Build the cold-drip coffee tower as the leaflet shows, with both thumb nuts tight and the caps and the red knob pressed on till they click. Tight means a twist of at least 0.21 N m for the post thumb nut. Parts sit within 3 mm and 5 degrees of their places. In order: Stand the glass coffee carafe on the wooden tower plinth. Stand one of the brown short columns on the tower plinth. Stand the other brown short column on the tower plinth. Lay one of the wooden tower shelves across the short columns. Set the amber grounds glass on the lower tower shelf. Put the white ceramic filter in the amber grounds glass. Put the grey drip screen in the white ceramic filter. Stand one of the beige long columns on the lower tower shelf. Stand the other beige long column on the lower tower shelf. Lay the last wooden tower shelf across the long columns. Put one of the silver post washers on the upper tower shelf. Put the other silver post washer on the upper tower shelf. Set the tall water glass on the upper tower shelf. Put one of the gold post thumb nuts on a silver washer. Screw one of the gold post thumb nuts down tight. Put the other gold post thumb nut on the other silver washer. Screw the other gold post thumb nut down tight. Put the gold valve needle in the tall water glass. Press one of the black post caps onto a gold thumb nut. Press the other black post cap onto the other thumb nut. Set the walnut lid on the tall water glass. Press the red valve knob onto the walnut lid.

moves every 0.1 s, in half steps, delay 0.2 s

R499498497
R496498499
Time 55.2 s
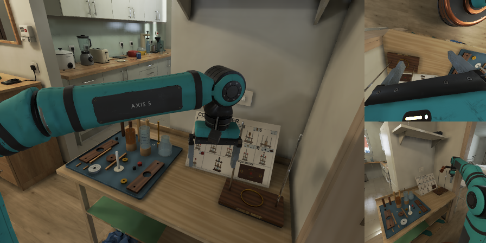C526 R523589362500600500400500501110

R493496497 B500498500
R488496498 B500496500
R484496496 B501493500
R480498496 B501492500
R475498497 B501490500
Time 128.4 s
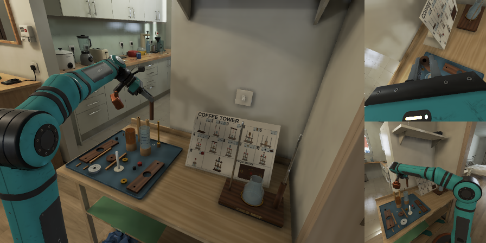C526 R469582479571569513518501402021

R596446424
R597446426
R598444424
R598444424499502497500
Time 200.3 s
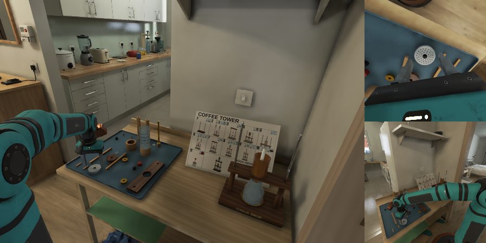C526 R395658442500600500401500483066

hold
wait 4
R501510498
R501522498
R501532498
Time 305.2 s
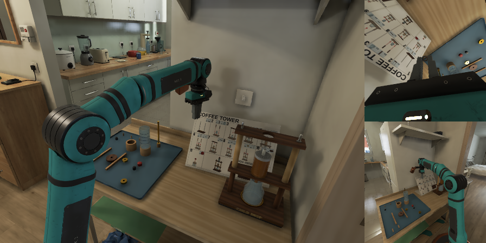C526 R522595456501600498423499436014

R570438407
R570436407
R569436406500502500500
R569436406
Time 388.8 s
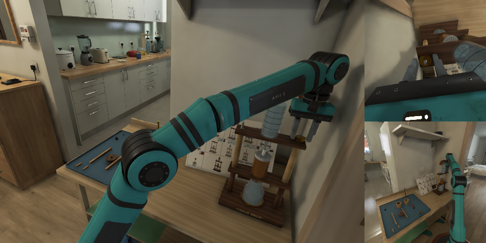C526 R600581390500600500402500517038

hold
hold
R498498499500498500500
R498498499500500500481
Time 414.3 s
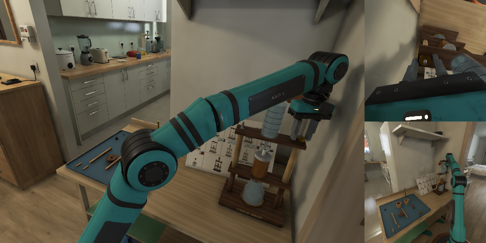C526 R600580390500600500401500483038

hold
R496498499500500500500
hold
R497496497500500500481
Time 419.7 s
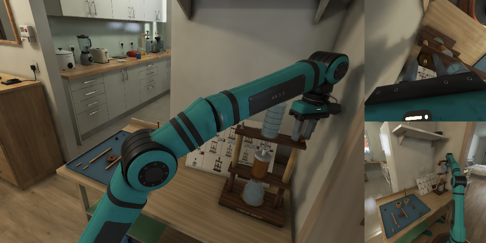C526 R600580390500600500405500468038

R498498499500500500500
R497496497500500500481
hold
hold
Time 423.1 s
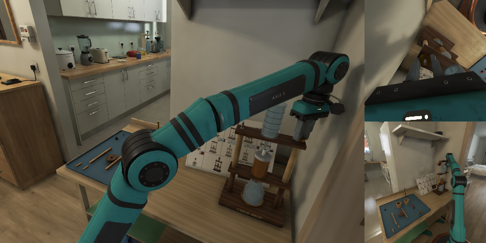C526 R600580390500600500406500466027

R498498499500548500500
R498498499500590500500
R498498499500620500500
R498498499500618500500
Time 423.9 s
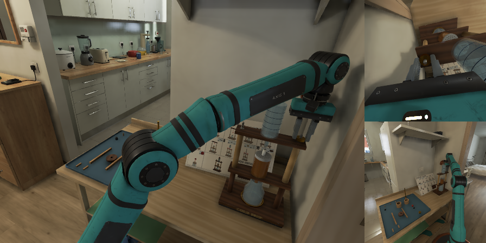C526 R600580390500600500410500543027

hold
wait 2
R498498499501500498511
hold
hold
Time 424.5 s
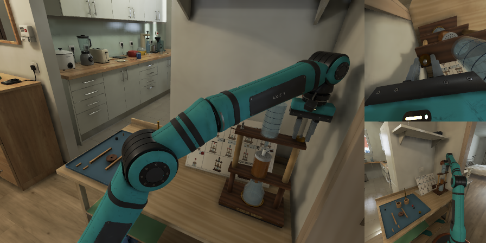C526 R600580390500600500410500544031

R497496497
R497496497500490500500
R497496497500452500500
R497496497500410500500
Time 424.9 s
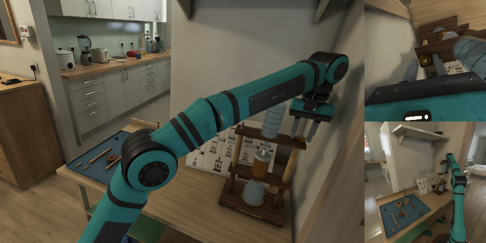C526 R600581390500600500410500543038

R497496497500382500500
R497496497500382500500
R499498497500420500500
hold
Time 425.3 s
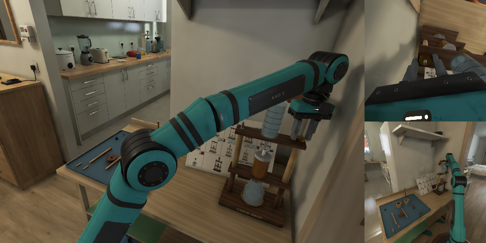C526 R600580390500600500401500483038

hold
R496496499499500502500
R496496499
R498496499500500500481
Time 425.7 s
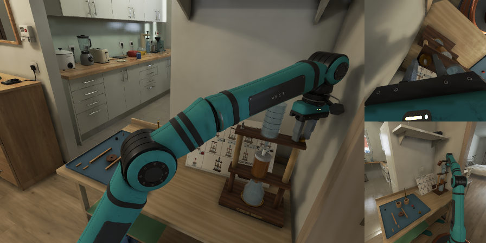C526 R600581390500600500406500467038

hold
hold
hold
R499496497500504500500
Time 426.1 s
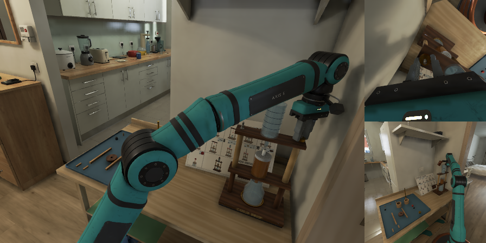C526 R600580390500600500406500467027

R499496497500516500500
R499496497500530500500
R499496497500540500500
R499496497500542500500
R497496497500542500500
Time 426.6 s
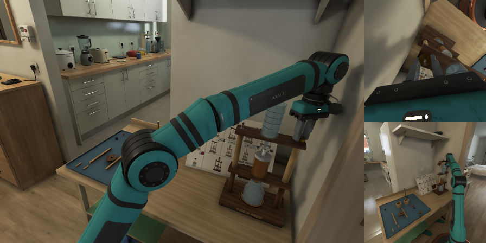C526 R600580390500600500403500478027

R497496497500542500500
R497496497500544500500
R497496497500544500500
R497496497501542498500
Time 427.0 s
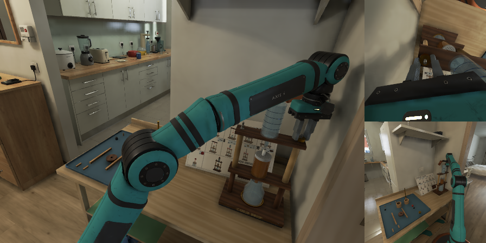C526 R600580390500600500400500503027

R497496497501542498500
R497496497500542500500
R497496497500540500500
R497496497500526500500
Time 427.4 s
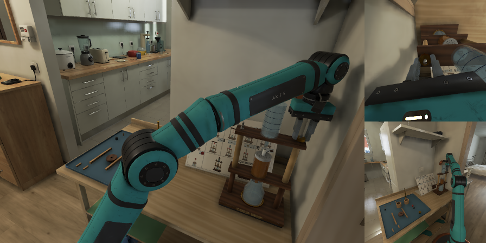C526 R600580390500600500404500529027

hold
hold
hold
R497496497500500500511
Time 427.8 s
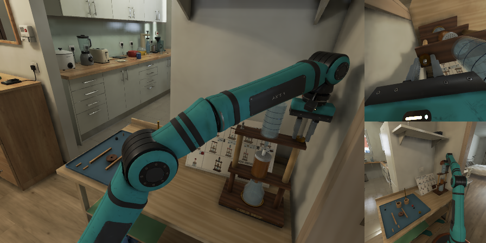C526 R601580390500600500410500543027

hold
hold
R498498499
R498498499500490500500
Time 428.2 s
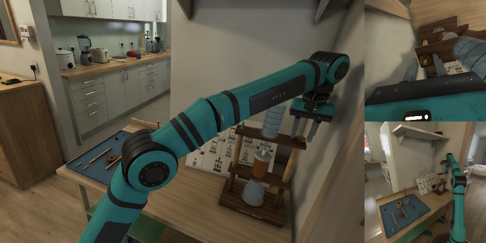C526 R600580390500600500410500543038

R498498499500452500500
R499498497500410500500
R499498497500382500500
R497496497500384500500
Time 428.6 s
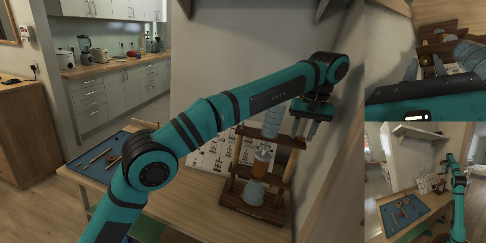C526 R600580390500600500402500521038

R496496499502420501500
hold
hold
R499498497500500500500
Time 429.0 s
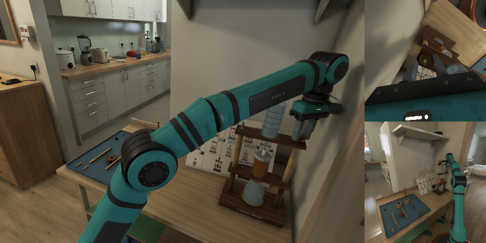C526 R600580390500600500406500467038

hold
R497496497500500500481
hold
hold
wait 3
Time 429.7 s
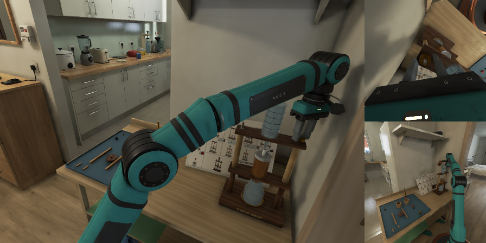C526 R600580390500600500406500467038

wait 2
R499498497500504500500
R499498497500516500500
R499498497500530500500
R499498497500540500500
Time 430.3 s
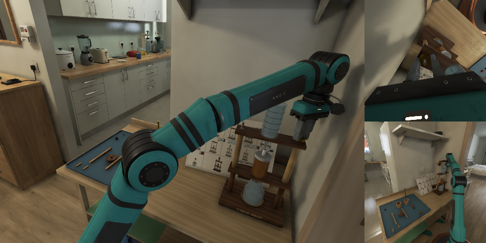C526 R600580390500600500405500468027

R498498499500542500500
R498498499500542500500
R498498499500542500500
R499498497500542500500
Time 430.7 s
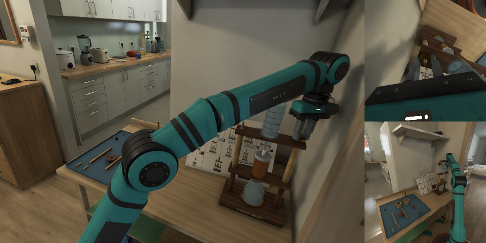C526 R600580390500600500400500491027

R499498497500542500500
R499498497500542500500
R499498497500542500500
R499498497500544500500
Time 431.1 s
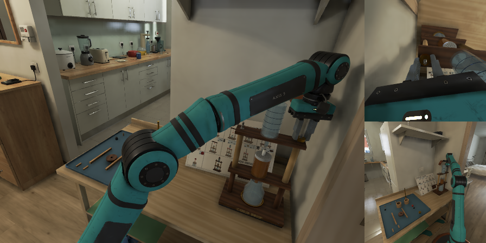C526 R600580390500600500401500516027

R496498499500540500500
R496498499500528500500
hold
hold
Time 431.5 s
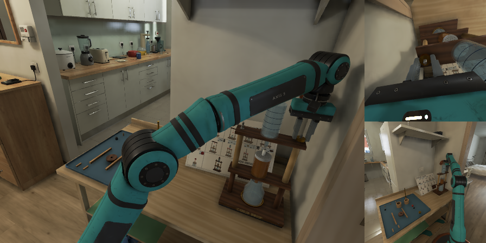C526 R600580390500600500409500541027

hold
R499498497500500500511
hold
hold
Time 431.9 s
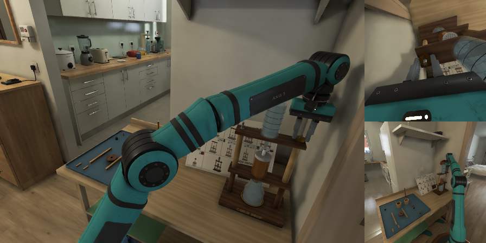C526 R600580390500600500410500543028

R497496497
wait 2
R496496499500456500500
R496496499500412500500
R498496499501380498500
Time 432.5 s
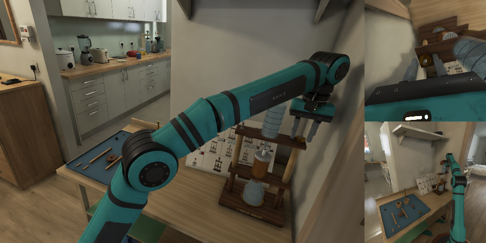C526 R601580390500600500410500543038

R499496497501380498500
R499498497500416500500
R497498497
hold
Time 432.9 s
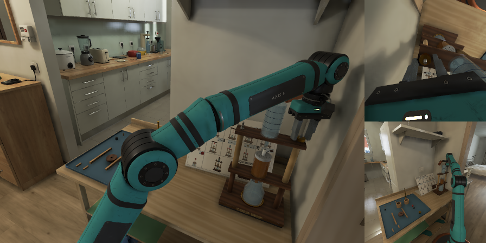C526 R601580390501600500403501477038

R497496497500500500500
hold
R499496497500500500481
hold
R498498499
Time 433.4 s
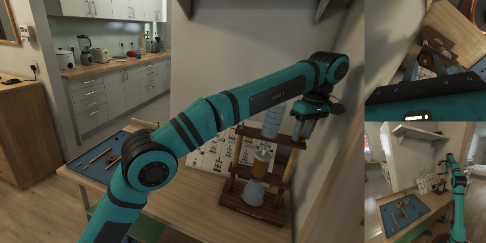C526 R600580390500600500406500467038

hold
R498498499500508500500
R498498499500522500500
R498498499500534500500
R498498499500542500490
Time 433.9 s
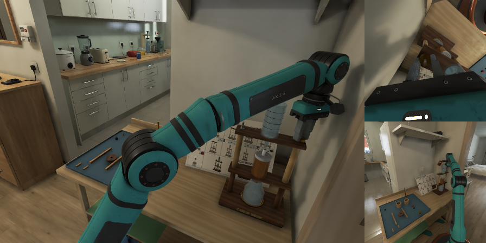C526 R600580390500600500405500469027

R498498499500544500500
R498498499501544498500
R498498499501544498500
R498498499501544498500
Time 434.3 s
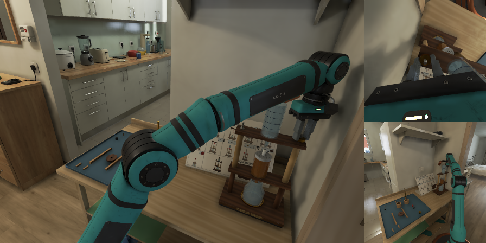C526 R600580390500600499400500492027

R498498499502546501500
R498498499502546501500
R498498499500546500500
R499498497501546498500
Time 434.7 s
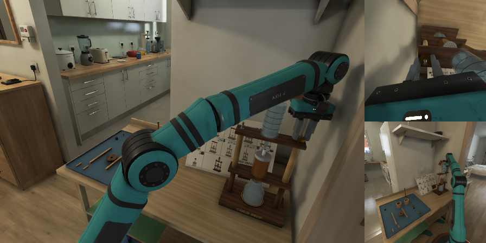C526 R600580390500600500402500518027

R497498497501538498500
R497498497501526498500
R497498497500512500500
hold
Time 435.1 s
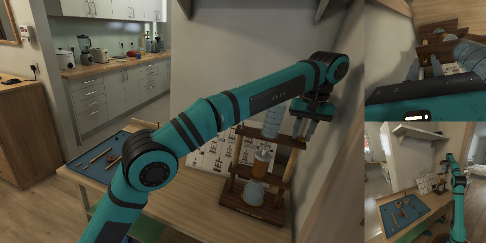C526 R601580390500600500408500540029

hold
R497498497500502500510
hold
R496496499
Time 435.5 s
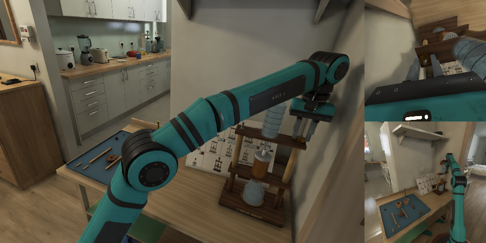C526 R601580390500600500409500542029

hold
hold
hold
R500482504501500498500
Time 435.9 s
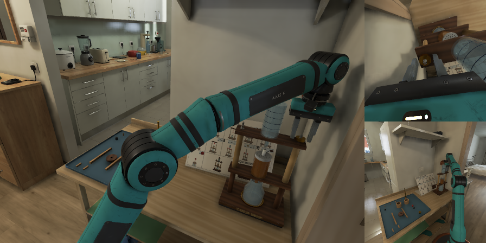C526 R600580390500600500410500543038

R505464515501498496500
R509440531503494493500
R510426547502490488500
R503422559503488486500
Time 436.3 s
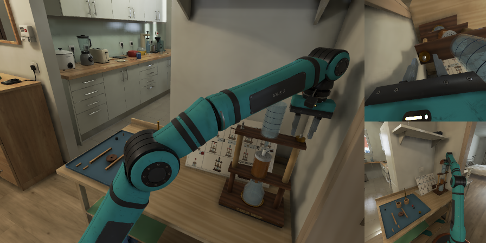C526 R601575393502600500409502542038

R493432568503486486500
R476460572504484489500
R458490574504484491500
R433516573503482493500
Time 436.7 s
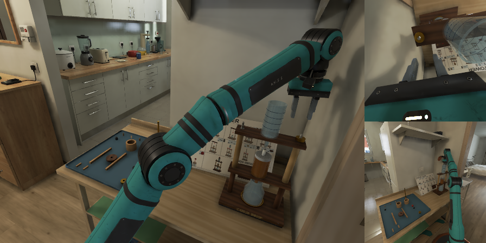C526 R601564404510599503406508534038

R412532571502482494500
R397544565501482498500
R388548557502482501500
R382550549501484503500
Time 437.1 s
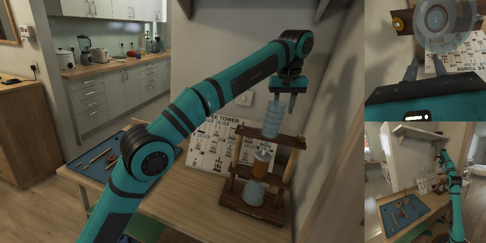C526 R588569417513599505404511524038

R379550541501484503500
R379554535501484503500
R380558526500484504503
R381562518500484504500
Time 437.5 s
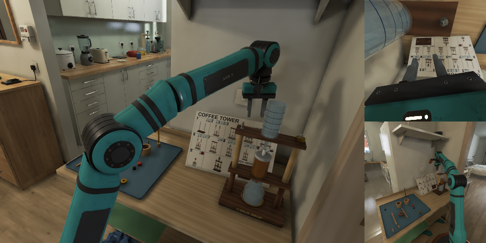C526 R568579426511599506402510514038

R380564511499484504500
R380566505499482502500
R382568501499482502500
R383568497500482504500
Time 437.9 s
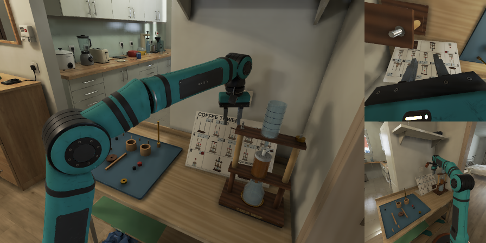C526 R547591429508599506400508504041

R382568495500484504503
R383566493499484504500
R381566492499484504500
R381566492499484504500
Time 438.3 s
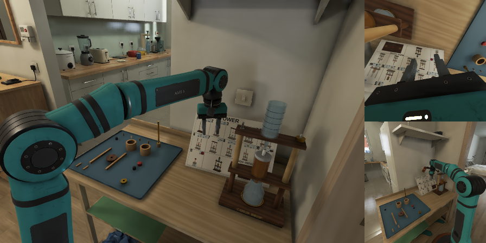C526 R527603429506600506400507494044

R381566490499484504500
R380564488499484504500
R380564488499482504500
R380566488499482504500
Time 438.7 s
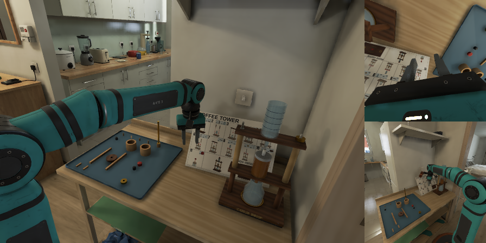C526 R506615428504600505401505484044

R382566489497482501500
R382568489497484501500
R382566489497484501500
R382566489499484504500
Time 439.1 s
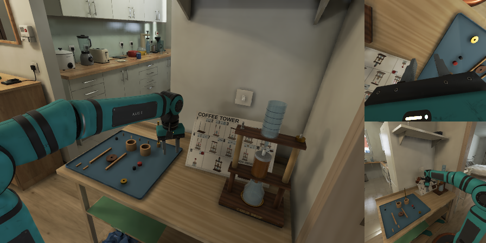C526 R486628426503600503404504473044

R384568489499484504500
R384568489499484504500
R384570489499484504500
R386570490499484504500
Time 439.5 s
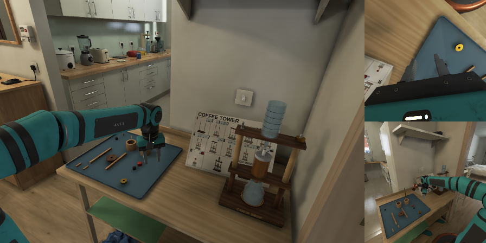C526 R465640425502600502407502464044

R388572489497484503500
R400568491497486501500
R415560493499488502500
R438544495499490502500
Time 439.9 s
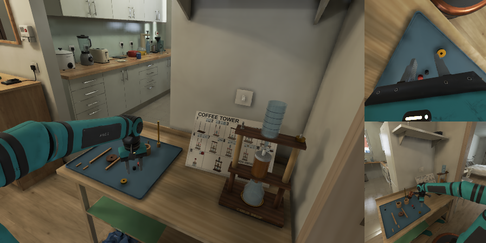C526 R446653423501600500411501455044

R458528497
R477514498
hold
hold
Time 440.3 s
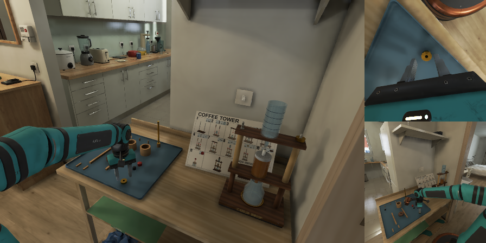C526 R437660423501600500413500451044

hold
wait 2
R502498501
hold
hold
